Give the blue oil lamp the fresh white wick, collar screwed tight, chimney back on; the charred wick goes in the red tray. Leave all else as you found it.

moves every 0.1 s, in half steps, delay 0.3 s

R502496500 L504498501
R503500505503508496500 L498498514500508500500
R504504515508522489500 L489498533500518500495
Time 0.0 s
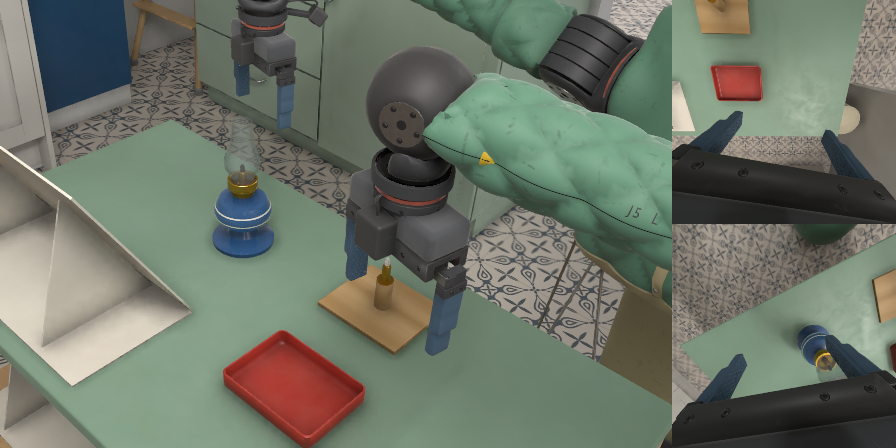C536 R482646520500600500557500418110e516609640 L521625387500600500557500418110e636588338

R503506521508530485500 L481498550500526500500
R503508521509532483500 L477498559500532500500
R505508519509532483500 L477498561500532500500e448502527
R506506517507530483500 L479498560500532502495e450502527
R504504515505530480500 L479498562500534502500e445506529
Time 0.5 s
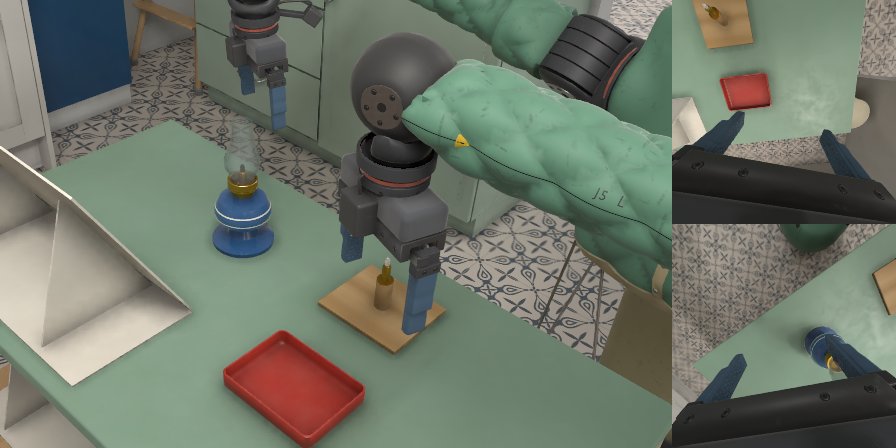C536 R482647524509600504542500409110e516610640 L517626396500600500544500410105e631589340

R504506513505530479500 L477498561502534500500e443508532
R503508508503530478500 L477498561502534500500e443508534
R503510508503530478500 L477498561500534500495e445508534
R503508507501530478500 L477498561500532500500e444508536
R501508504499530478500 L479498562500532500500e444512536
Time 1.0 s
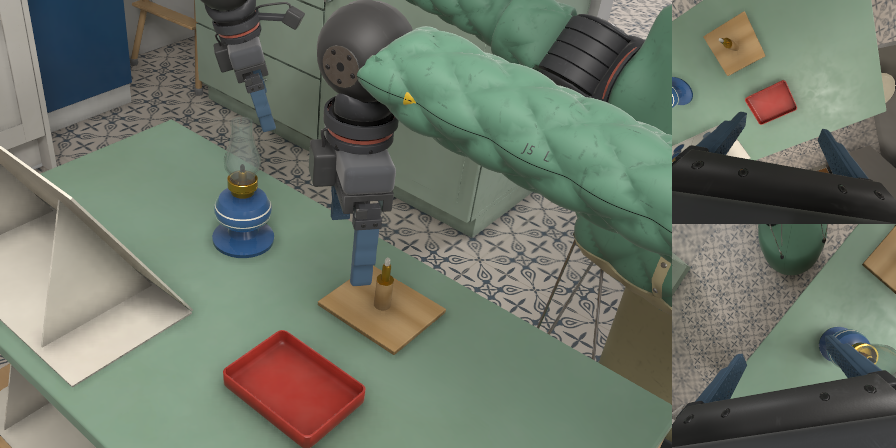C536 R482650528529596504514500401110e516612641 L510626412500600500513500401100e619588347

R500508502497530477500 L479498564500534502500e444512538
R500508498497528477500 L477498559500532502495e448508539
R501508496495526477500 L477498559500532500500e447508543
R501508494493528477500 L477498561502534500500e445512545
R499508494493528477500 L477498561502532500500e447514545
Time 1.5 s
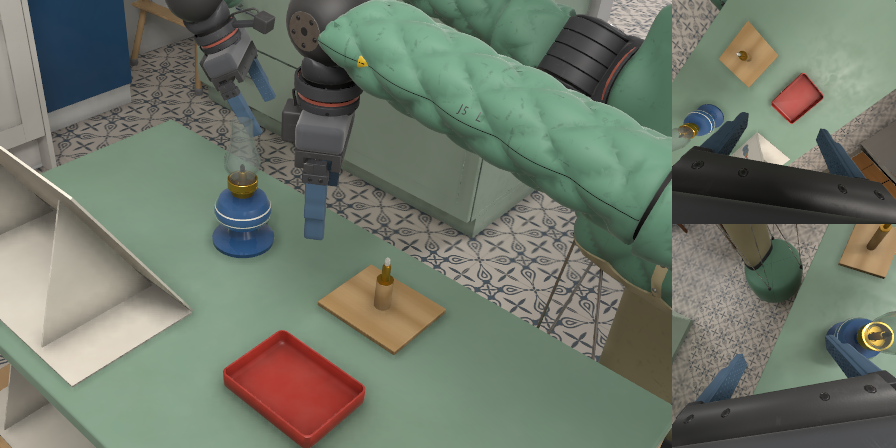C536 R482654529549587492485500401110e517615643 L503626430500600499481499402090e606589356

R497508492491526477500 L479498562500532500495e449512547
R495510489491526477500 L479498560500532502500e448512549
R496510487489528476500 L477498561500534502497e448514551
R494508487487528478500 L477498561500534500500e450512553
R492510487487526480500 L479498562500532500500e452512554
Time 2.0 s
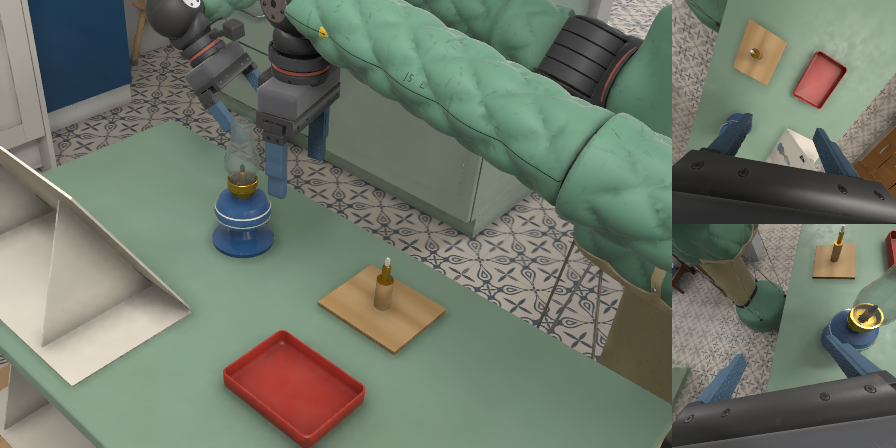C536 R480657527563573472460500408110e519620646 L496626447500600500451500413085e594590367

R492510483485526480500 L479498562500534500500e452516556
R493510481483528479500 L477498561500534500495e453516558
R490510482482528481500 L477498561500532502500e457512559
R489508480482528483500 L477498563502532502500e459508561
R487510480482528483500 L477496561502532500500e459512563
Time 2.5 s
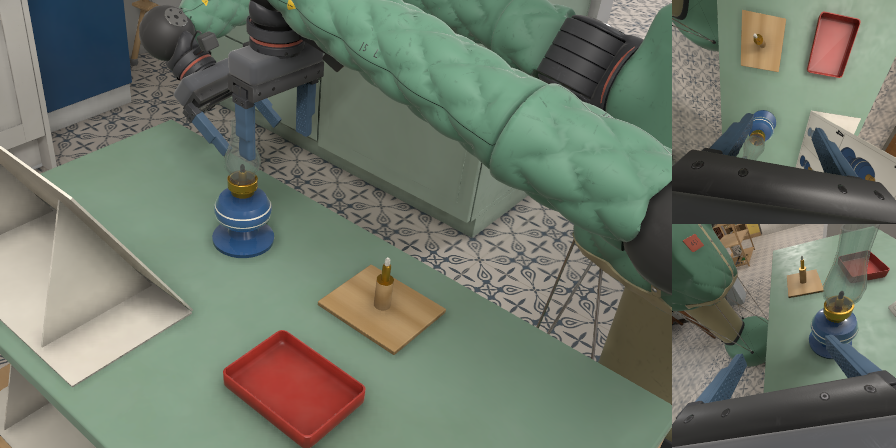C536 R478661523566554448438500422110e521625649 L489627464501600500426500433077e583591380

R487510480482528485500 L479496560500532500495
R485510480482530487500 L479498560500534502500
R482510481483532490500 L477498559500534502500
R482510481483532490500 L480498558500532502500
R482508483483532491500 L482498554500528500500e471510564
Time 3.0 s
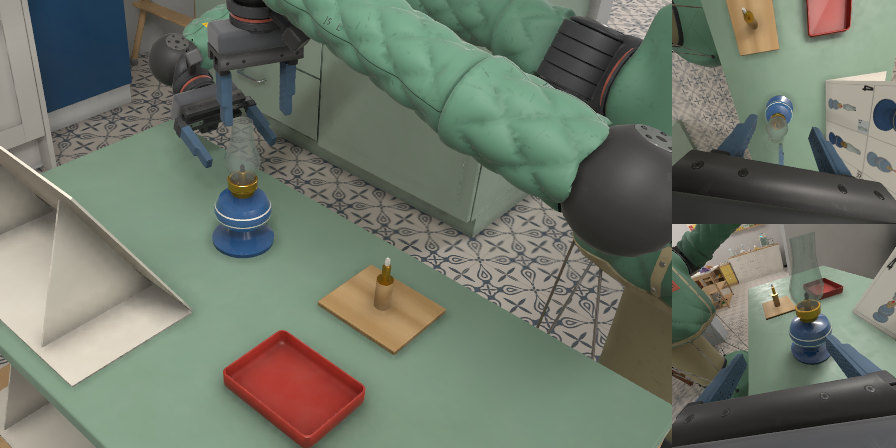C536 R473665518556533424419500441110e526630654 L481627482501600500409501459072e573592394

R488506488486526496500 L489498537500520500500e479506549
R497500495 L498498514500508502497
R502496498500502500500 L502496500502500502497
L503496496502498500497
L504498499500500500500
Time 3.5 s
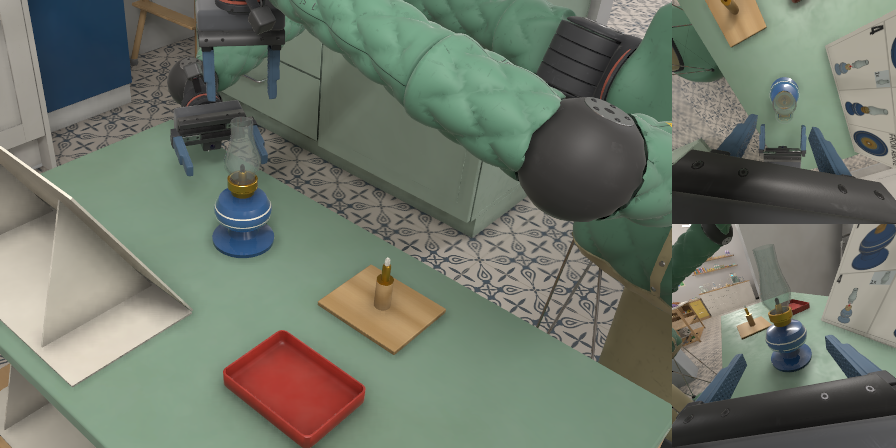C536 R468668514535517408407500464110e531634658 L476627495500600500401500483072e567593408

L504498503
hold
hold
hold
hold
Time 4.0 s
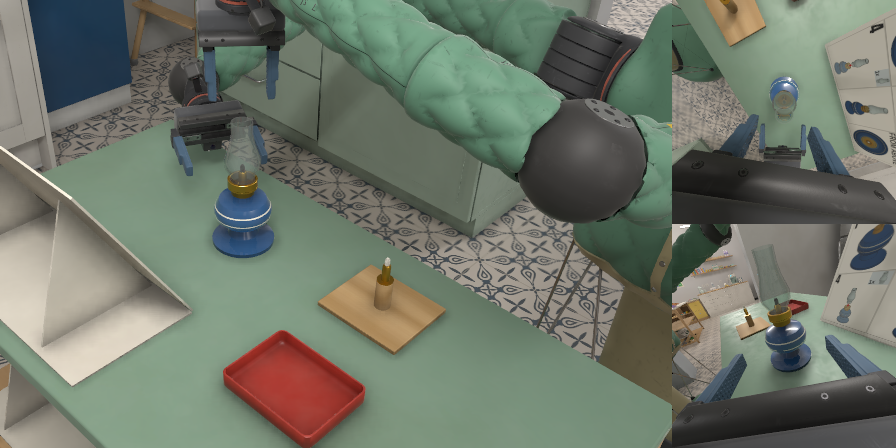C536 R468668514535518408407500464110e531634659 L476627495500600500401500483069e566594408

hold
R504494499 L504494499
R507492497 L506494499
L506494499
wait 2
R508506487 L502512498500512500497
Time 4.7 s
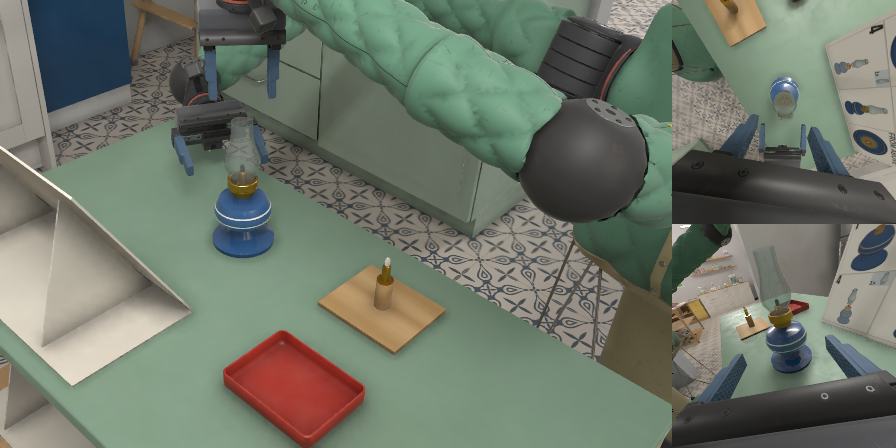C536 R469667514535518408407500464110e531634659 L476627495500600500401500483069e567593408

R512518469 L502528498500526500500
R519524452 L502536498500532500500
R525526439 L502538498500534500492
R528522429 L502538498500534500500e489532506
R530514432 L502534500500532500500e491528507
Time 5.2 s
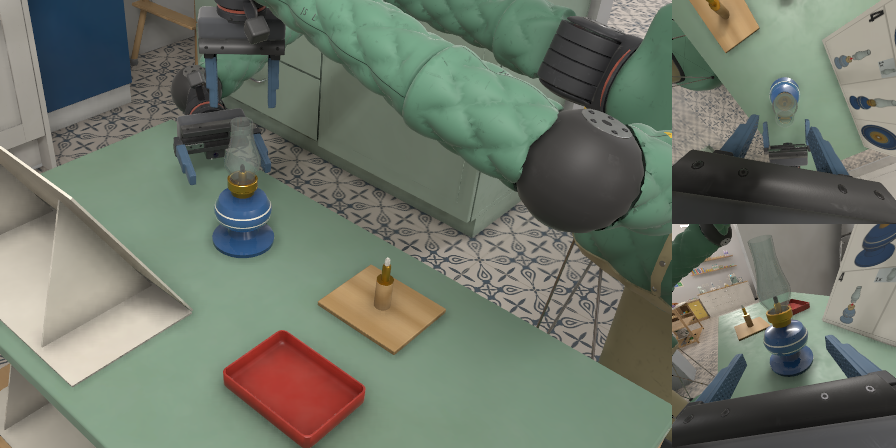C536 R470670509535518408407500464110e529634657 L476631494500600500400500496066e566596407

R526504445 L504526501500526500500e491524509
R518500460 L504520501500520502500
R511498477 L502510498500512502500
hold
hold
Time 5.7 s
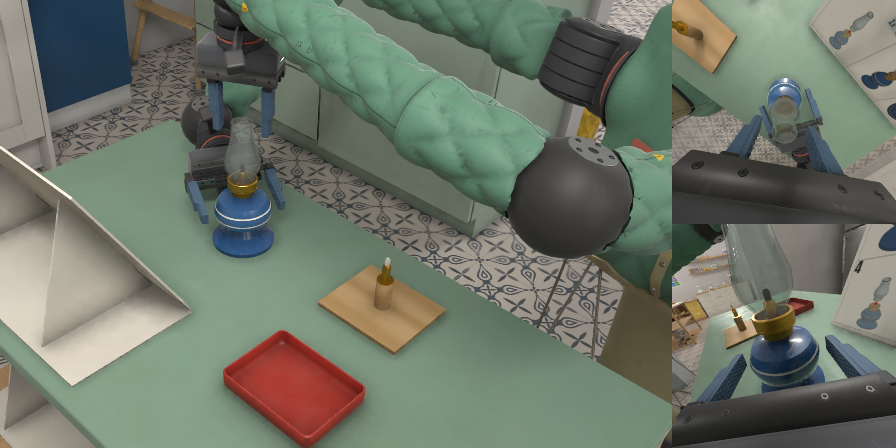C536 R477675492536518408407500464110e520631648 L476641494500600500403500525060e565602405

L504496501
R502496500500500500464 L504496501500500500460
hold
hold
hold
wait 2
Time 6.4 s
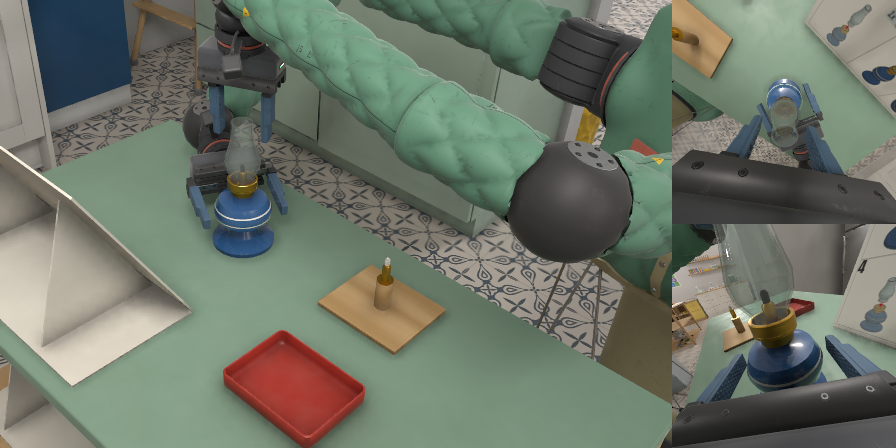C536 R478675490535518408407500464096e518630647 L476642494500600500404500528045e565603405

L502494498500502500500
L502474498500516500500
L504450501502530500500
L504438501500536500500
L502432498500538500500
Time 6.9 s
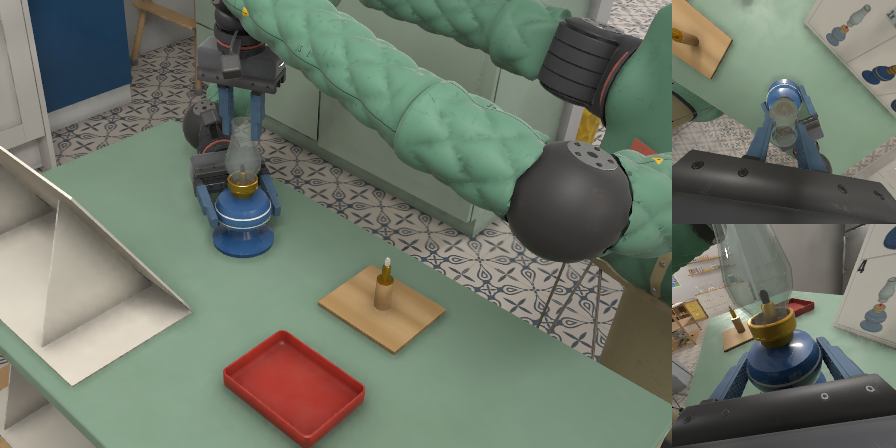C536 R478675490535518408407500464088e518630647 L476641494500600500405500531031e565603405

L493432495500538500500e495476532
L477442489500538500500e499460538
L453478479500538502500e491472545
L434520470500538502500e482514544
L436554471500538500500e474544541
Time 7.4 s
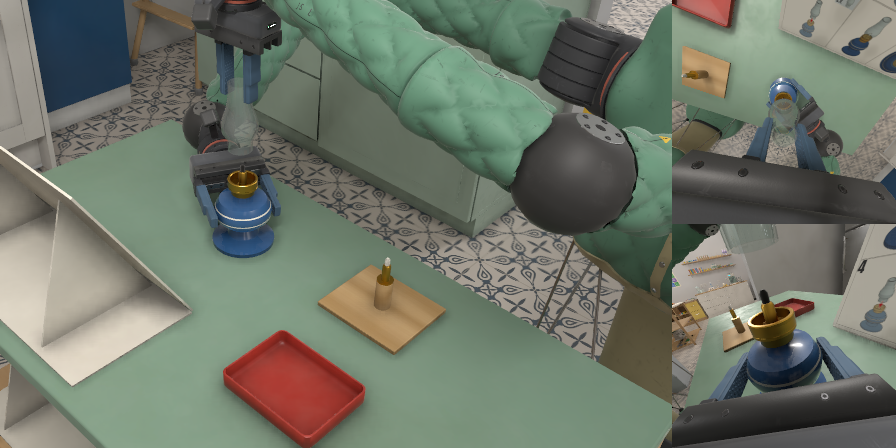C536 R478675490535518408407500464088e518630647 L474625494501600500421500562031e565597408

L441572473500538502500e473556534
L453582477500538502500e473560531
L462584482500538502500e478560527
L472592486500538502500e478562523
L481590491500536502500
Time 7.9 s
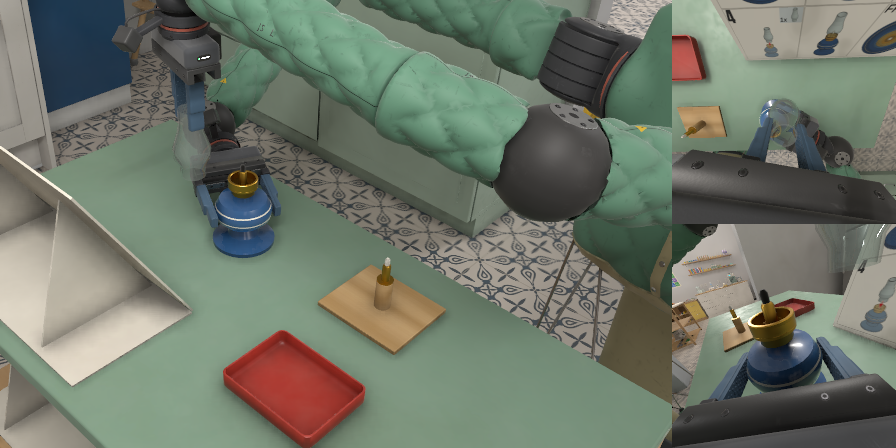C536 R478675490535518408407500464088e518630647 L458636487501600500449500586031e562599416

L491582495500536500500
L496576497500536500500
L500554498500522500500
L502536498e494526515
L504514501
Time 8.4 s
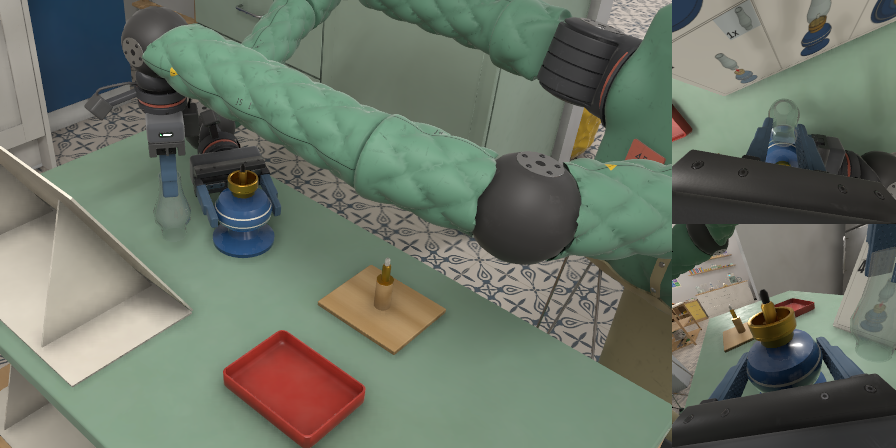C536 R478675490535517408407500464088e518631647 L451661484501600500483500598031e559613417

L504500501
hold
hold
L504498499500500502529
hold
hold
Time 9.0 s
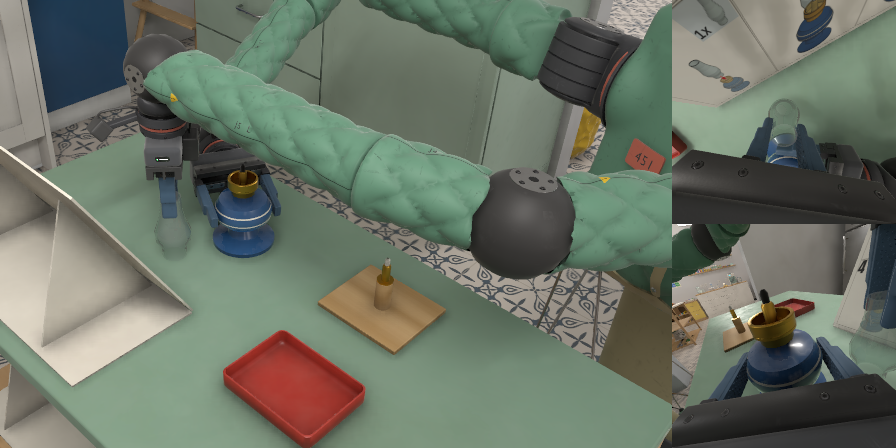C536 R478675490535517408407500464088e518630647 L451668484501600500489500599031e558618416

L502496500
hold
hold
L504484499502508500500
L504464499500524500500
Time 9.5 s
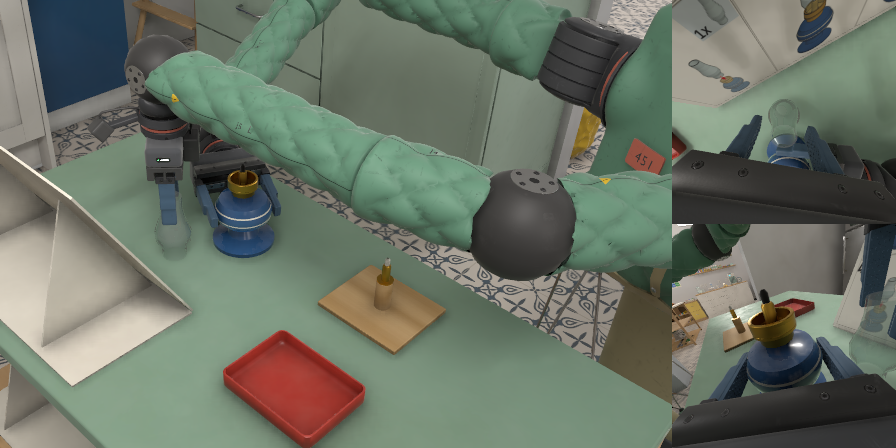C536 R478675490535517408407500464088e518630647 L451668484500600500489500599060e558618415

L516446504500534500500
L538436516500538500500
L557436522500538500503e510474487
L571444526500538500500e511476481
L576466531500538498504e511492479
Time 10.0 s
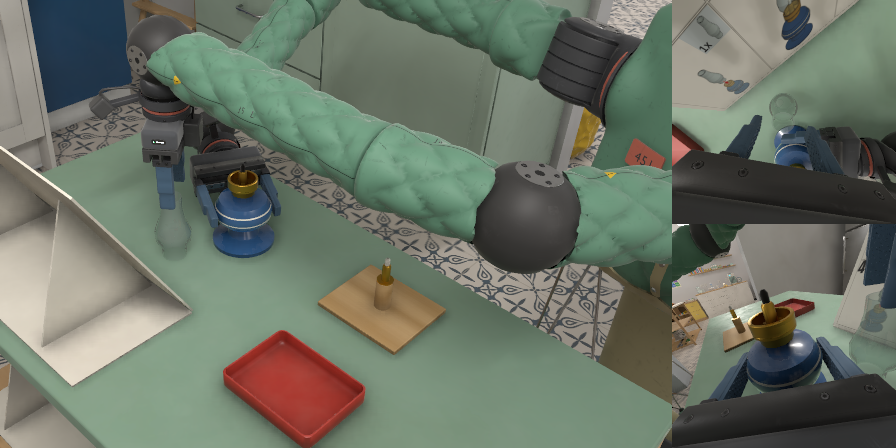C536 R478675490535517408407500464088e518630647 L453660485500600500508500600060e559615415

L580488534500538498500e507506481
L567520528500538500500e503524482
L544554516500538500500e498544488
L523568507500528498500e492550499
L510558501500514498500e491544505
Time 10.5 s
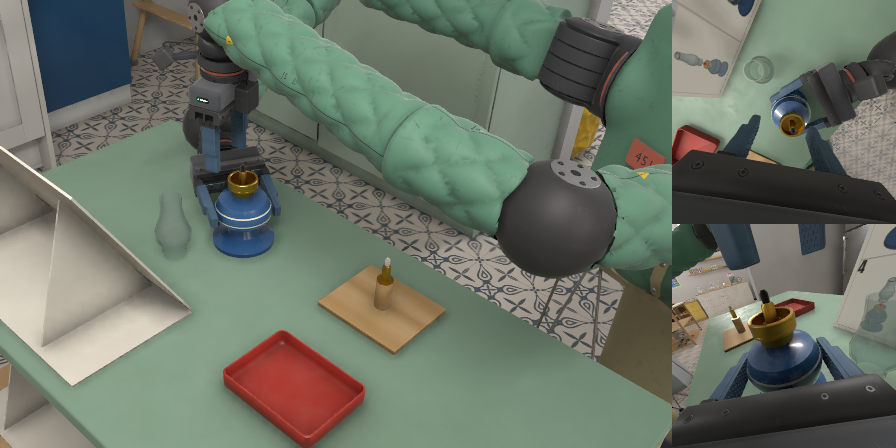C536 R478675490535517408407500464088e518630647 L474652493499600500547501588064e564610404

L504532501500506500500e493526509
L504510501500508500500
L504498501502510500500
hold
L502498498
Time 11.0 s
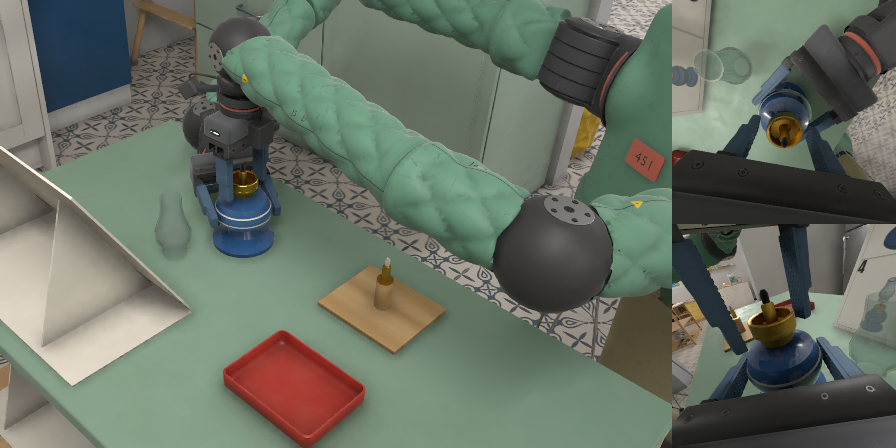C536 R478675490535517408407500464088e518630647 L476665494500600500560500580064e563617402

hold
hold
L502496500
L500496502500500500468
hold
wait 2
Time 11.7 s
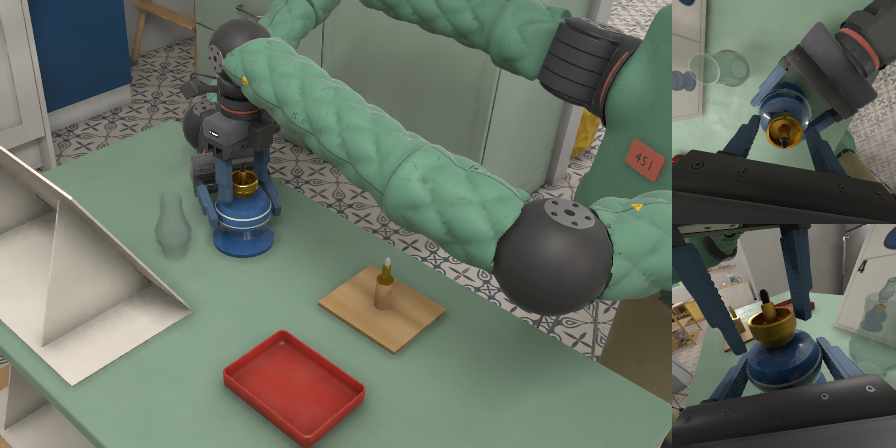C536 R478675490535517408407500464088e518631647 L476665494500600500563500578064e563618402

L502496498500492500500
L502496498500454500500
L504496499500412500500e494496513
L504496499500396500500
L504498499498392500500
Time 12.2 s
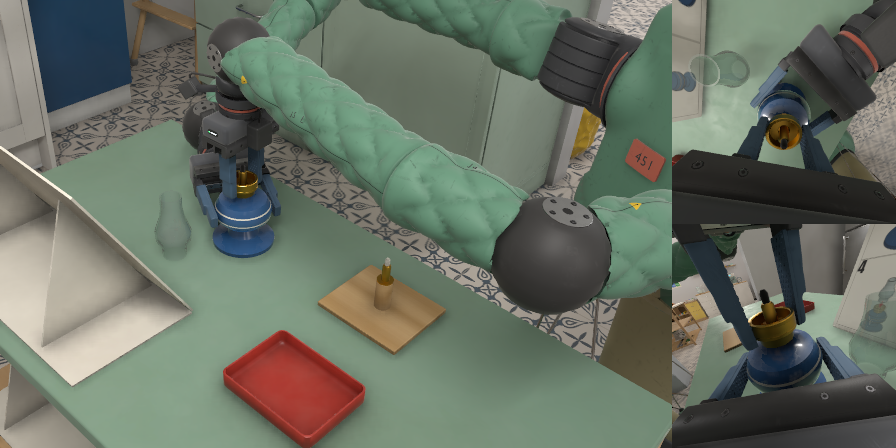C536 R478675490535517408407500464088e518631647 L476665495500600500561500579044e563618403

L502498498500390500500e491496517
L504498501500392500500
L504498501500392500500e494494515
L502498500500390500500
L502498500500392500500e496494514
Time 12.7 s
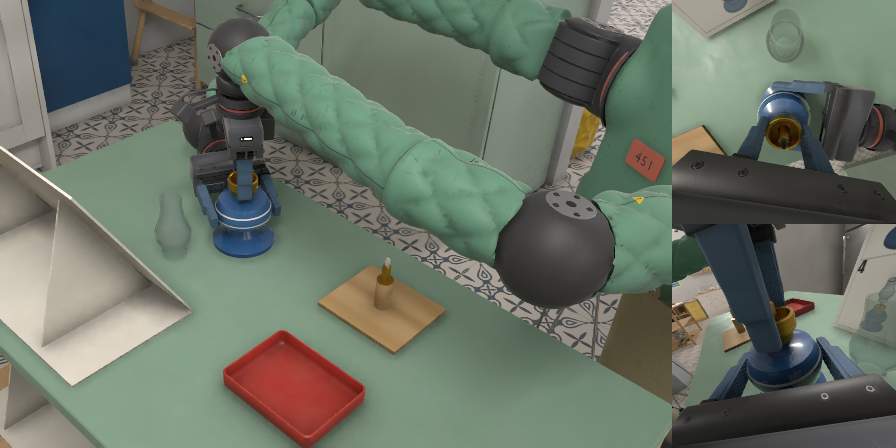C536 R478675490535518408407500464088e518630647 L476665494500600500461499592044e564614402

L502498500500392500500
L502498500500392500500e493492517
L502498500500390500500
L502498500500392500500e496494514
L502498500500390500500e496490516
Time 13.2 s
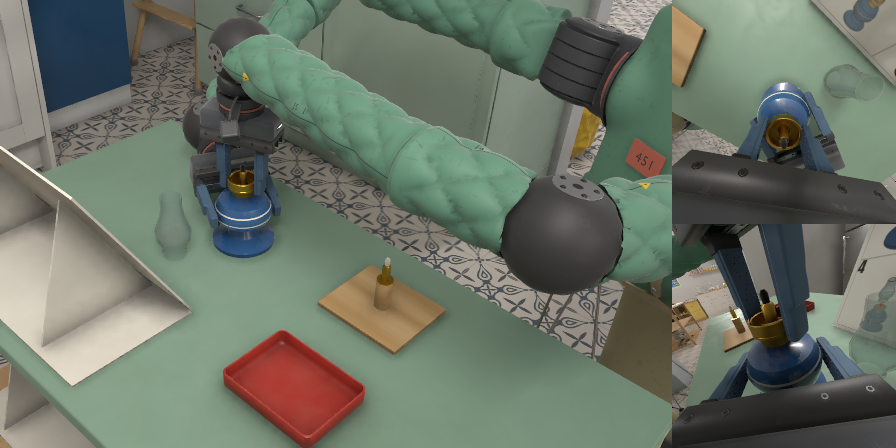C536 R478675490535517408407500464088e518630647 L476665494500600500403500523044e564611403

L502498500500390500500
L502498500500390500500e496492516
L502498500500392500500e495488518
L502498500500390500500e498486516
L500500500500392500500
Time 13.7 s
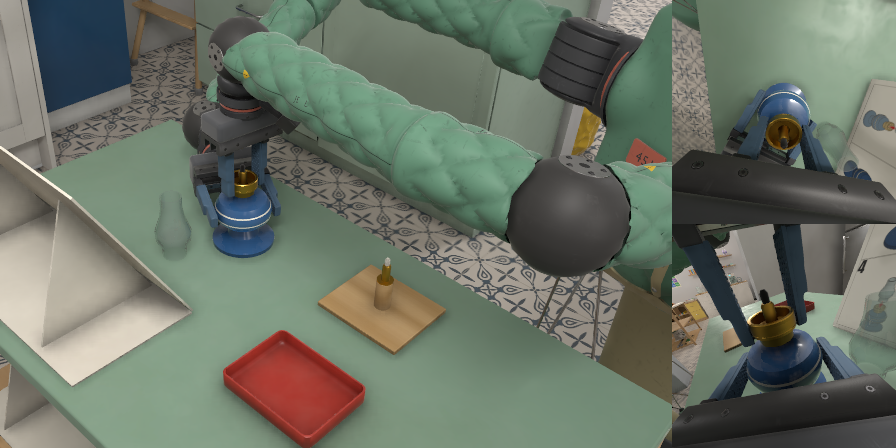C536 R478675490535518408407500464088e518630647 L476665494500600500432500427044e565606404

L500500500500390500500e497486518
L500500500500390502500
L500500500500392502500e497486518
L500500498500390502500
L502500498500394502500e497482520
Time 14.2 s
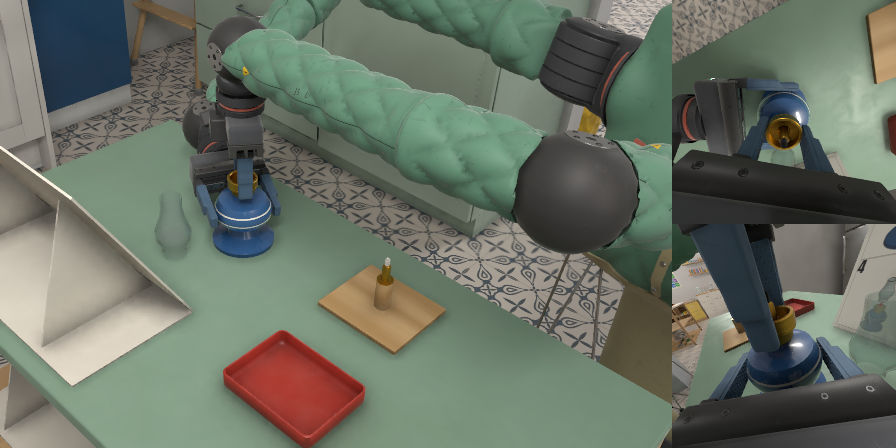C536 R478675490535518408407500464088e518630646 L476665495501600500529500404044e566599405

L502500498500390500500
L502500498500390500500e499478524
L502500498498394500500
L502500498498400500500e498480528
L502500498498438500500
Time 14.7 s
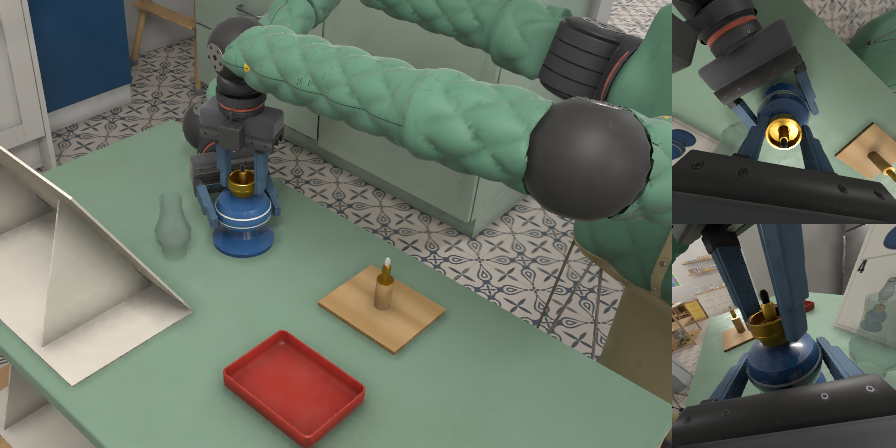C536 R478675490535518408407500464088e518630646 L476665495500600500598500478044e567592407

L502500498498478500510
hold
hold
hold
L504496501500508502500
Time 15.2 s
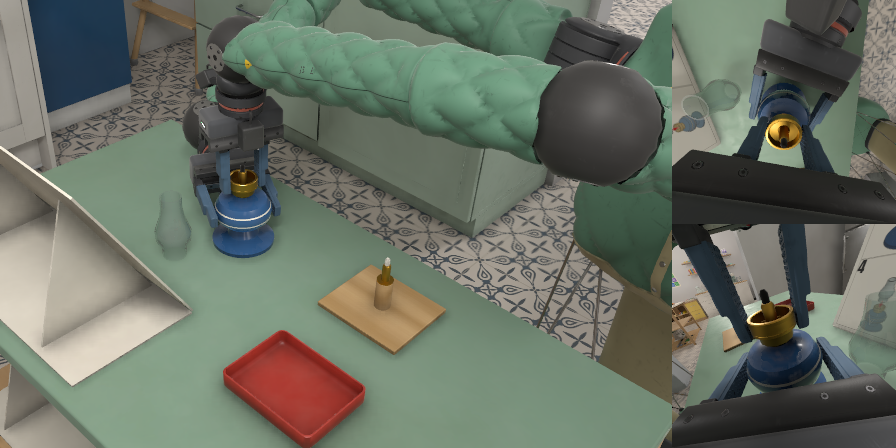C536 R478675490535518408407500464088e518630646 L476665495501600500589500545044e569585411

L504496501500548502500
L504496499500588500500e484542496
L502498498500606498500
L502496500500610500500e484548498
L504498501500610500500e486544500
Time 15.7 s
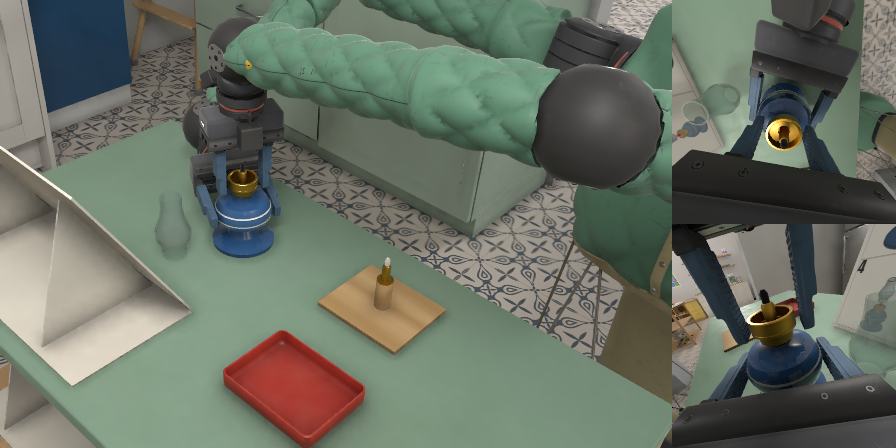C536 R478675490535518408407500464088e518630647 L476665495500600500595500531054e568587410

L504496501500606500500e488540500
L502498500500610500500e488540502
L502498498500608500500
L504496499500608500500e487536504
L502498498500610500500
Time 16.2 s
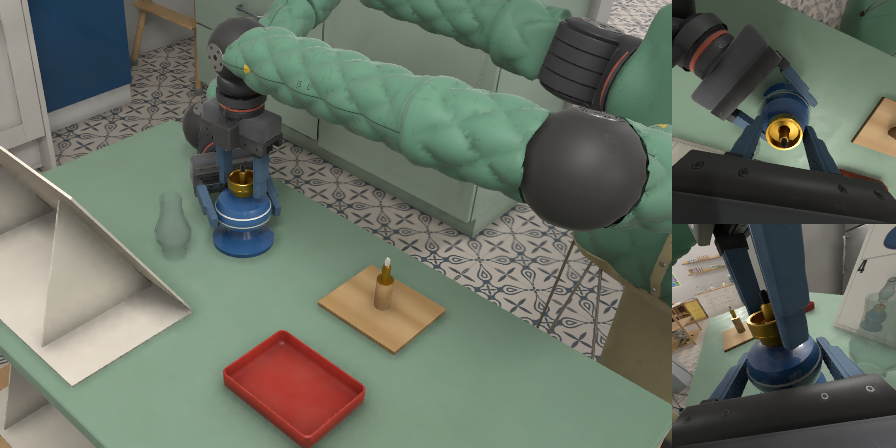C536 R478675490535518408407500464088e518630647 L476665495500600500575500434054e567596406

L502496500500608500500e487536508
L502498498500610500500
L502496500500610500500e488530510
L504498501500610500500
L504496501500610500500e491528509
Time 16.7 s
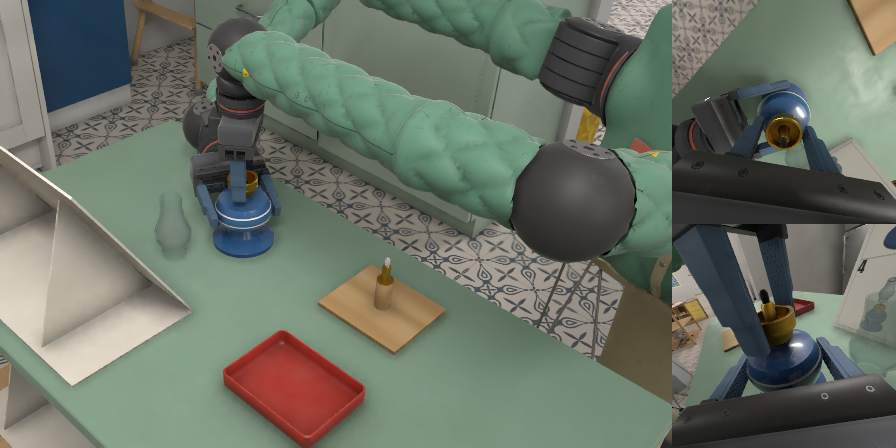C536 R478675490535518408407500464088e518630647 L476665494500600500471500404054e565605404

L502498498500608500500
L502498498500606500500e490526511
L504498501500610500500
L504494501500610502500e490524511
L502496500500610502500
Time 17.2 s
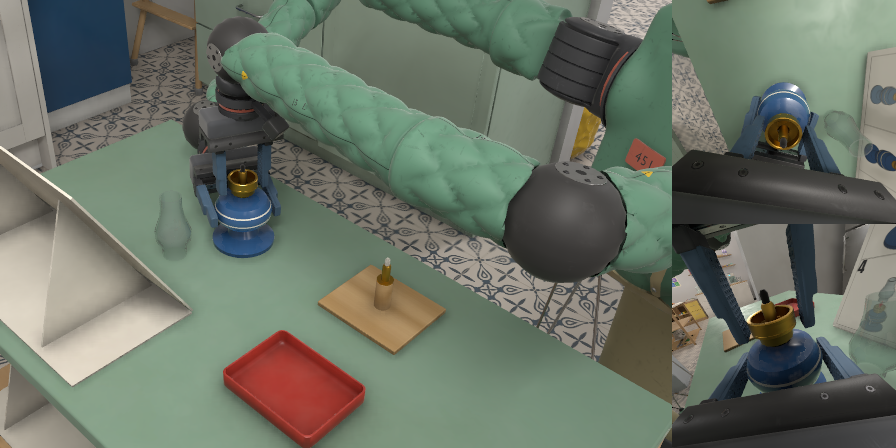C536 R478675490535518408407500464088e518630647 L476665494500600500403500477054e564610403

L502496498500610500500e492520511
L502498498500610500500
L502496500500608500500e492524511
L504498501500602500500
L504498501500562500500e494512511
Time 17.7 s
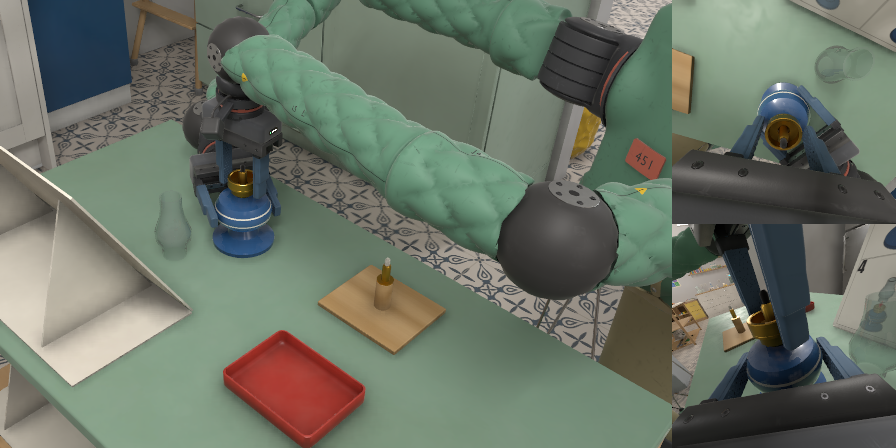C536 R478675490535518408407500464088e518630647 L476665494500600500425500566054e564613403

hold
hold
hold
L502496498500500500478
hold
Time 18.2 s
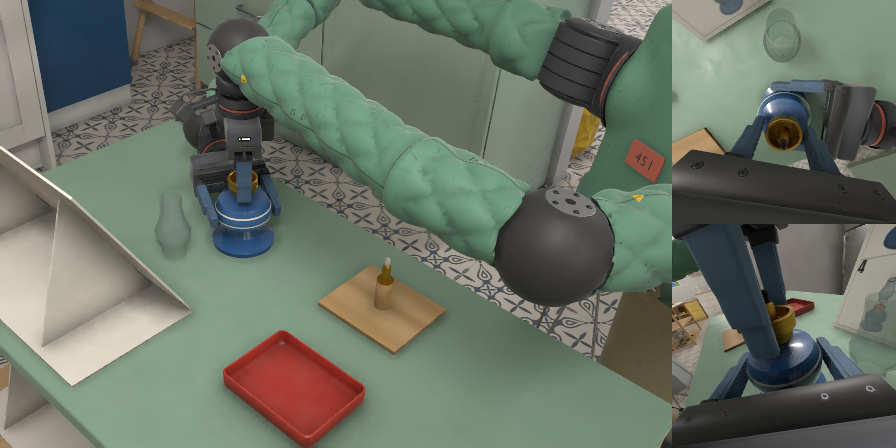C536 R478675490535518408407500464088e518631647 L476665495500600500484500599054e563615403

hold
hold
L504496501500474500500
L504496501500430502500
L504496501500400502500e494496513
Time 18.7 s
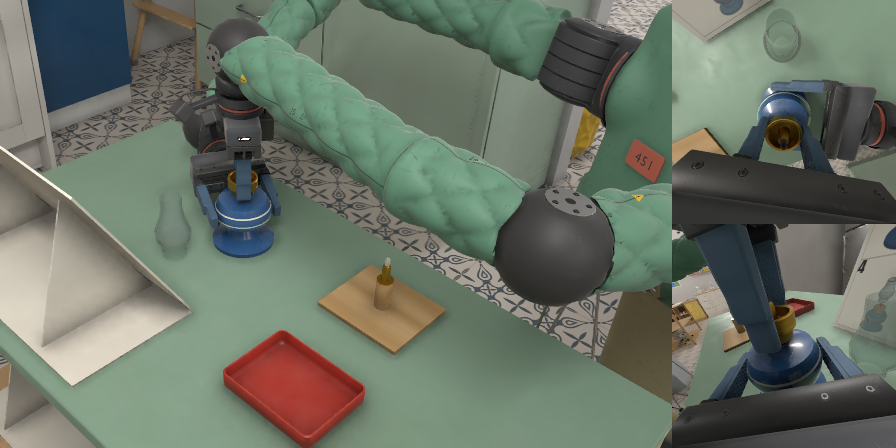C536 R478675490535518408407500464088e518631647 L476665494500600500485500599043e563615403

L502496500500394500500
L502496500500390500500e496492514
L504496501500390502500
L502496500500392502500e496490514
L502496500500392500500
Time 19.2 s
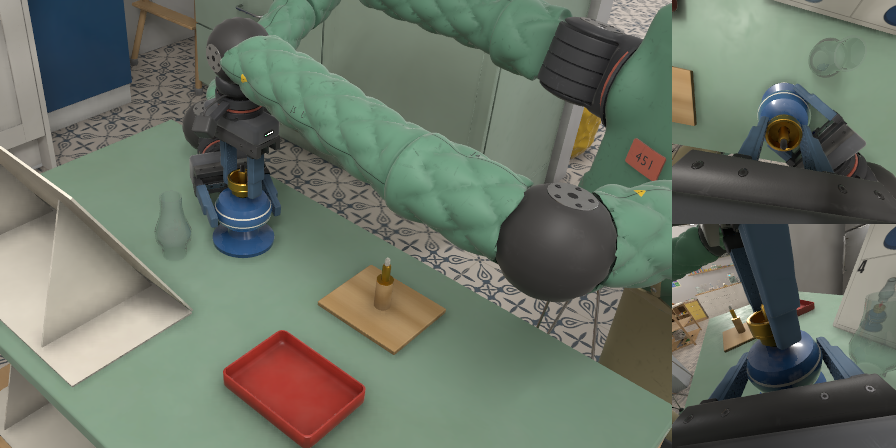C536 R478675490535517408407500464088e518630647 L476665494501600500420500560043e564614403

L502496500500390500500e496492514
L502496500500392502500
L502498500500392500500e496494514
L502498500500392500500
L502498500498392500500e498488516
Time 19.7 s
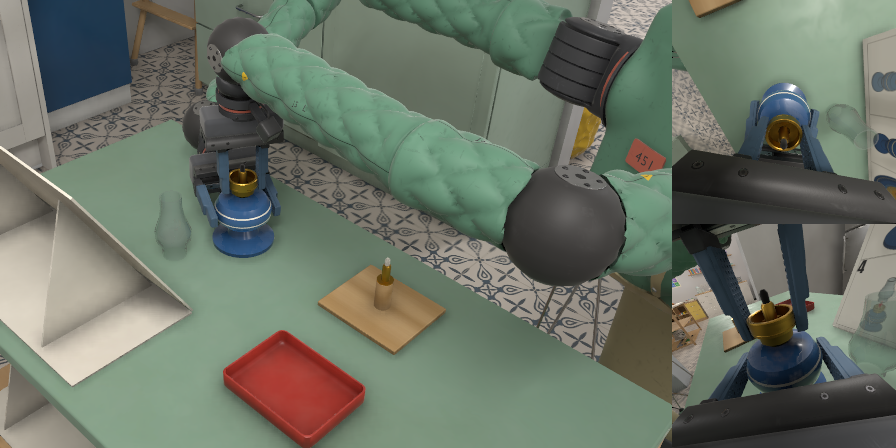C536 R478675490535517408407500464088e518630647 L476665494500600500408500460043e564609403

L502498500500390500500
L502498500500394500500e495488518
L502498498500392500500
L500498498500392500500e495486520
L500498498500390500500
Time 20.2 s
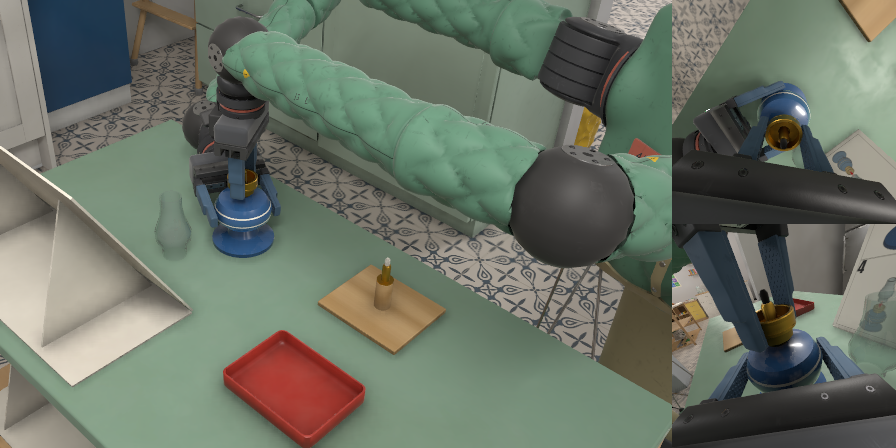C536 R478675490535518408407500464088e518630647 L476665495500600500488500401043e565604404

L502498498500392500500e495484521
L502498498500390500500
L502498498500392500500e497482524
L502498498500390500500
L502498498500390500500e496480526
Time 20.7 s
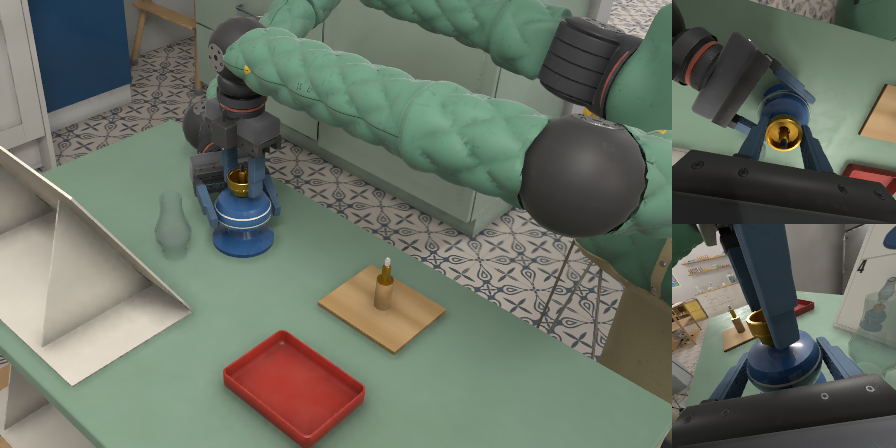C536 R478675490535518408407500464088e518630647 L476665495500600500579500439043e566596406

L502498498500394498500
L502500498500416500500e497486524
L502500498500460500500
L502500498500490500511
hold
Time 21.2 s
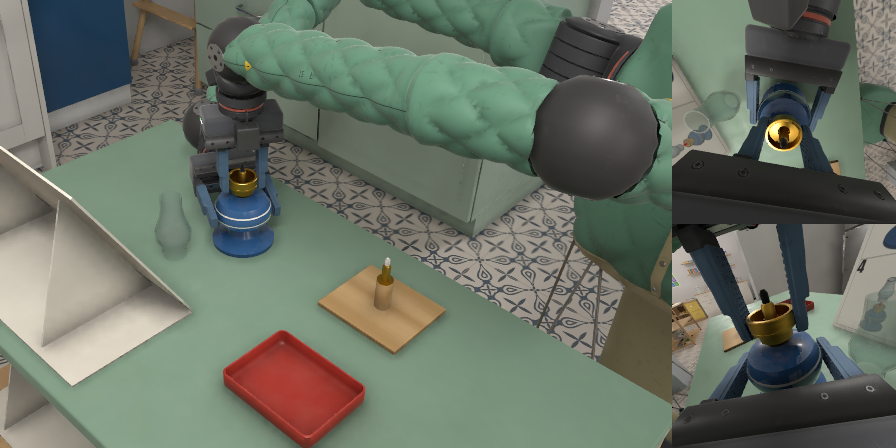C536 R478675490535518408407500464088e518630647 L476665495500600500593500536043e568588409

hold
hold
L504494499500526500500
L504494499500570500500
L504498501500600500500e484546498
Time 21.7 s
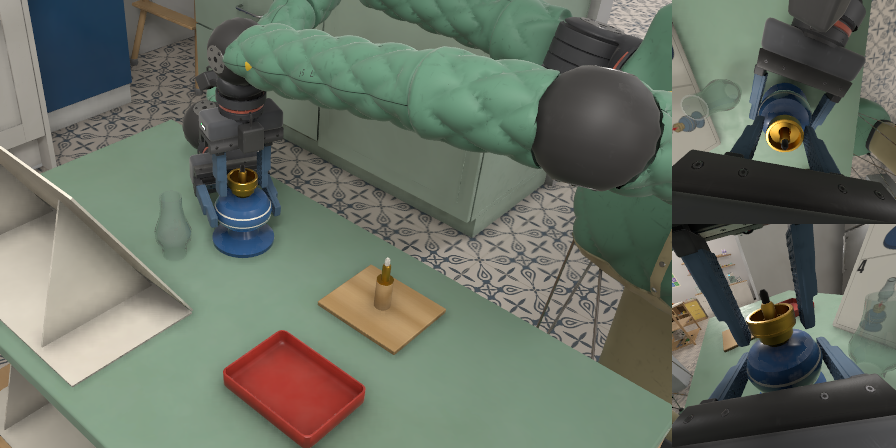C536 R478675490535518408407500464088e518630647 L476665495500600500589500545054e569586410

L504498501500608500500
L502496500500608500500e484544502
L502498498500608500500
L504496501500610500500e485540504
L502498498500608500500
